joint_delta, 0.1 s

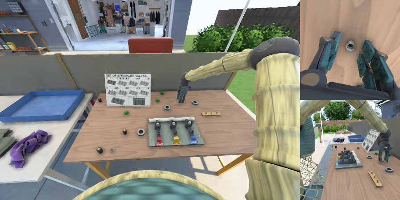R joints 118 26 26 82 -48 -51 112, 867 -301 36, 0 0 -100, -100 -5 0, 44. Torso joints 608. Base. Head 0 41. Camera 135 -1 665, 76 -1 -65, -1 -100 0

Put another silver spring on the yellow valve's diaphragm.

R496499498500500506500484 B500500500
